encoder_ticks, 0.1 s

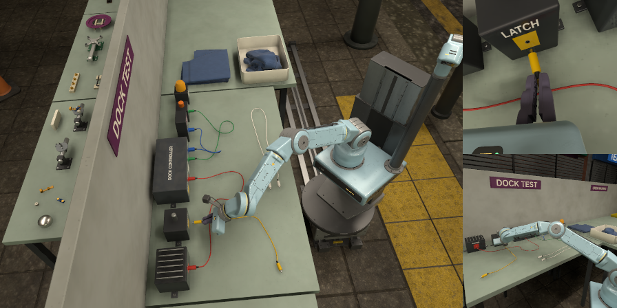R joints 11 60 34 52 113 -63 99, 855 -77 53, 60 -51 -61, -65 -76 0, 4. Torso joints 388. Base. Camera 1162 559 1297, -37 -52 -77, -78 62 -5
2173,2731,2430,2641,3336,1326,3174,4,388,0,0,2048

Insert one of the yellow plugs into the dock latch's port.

2169,2738,2429,2628,3337,1323,3171,0,388,0,0,2048
